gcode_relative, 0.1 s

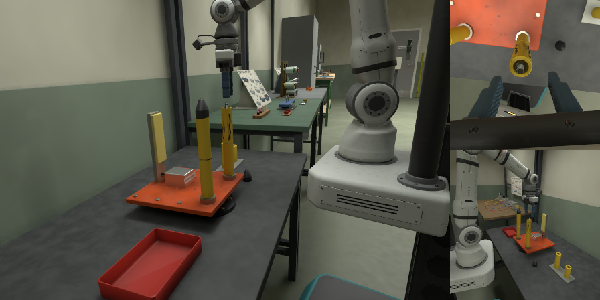R 432 154 340, 0 0 -100, 43 -91 0, 56. Camera -49 866 409, 55 -79 -28, -82 -56 -4

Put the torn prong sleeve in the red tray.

G91 G1 X0.1 Y1.6 Z-14.2 A-0.1 B-0.1 C-0.2 S55.9
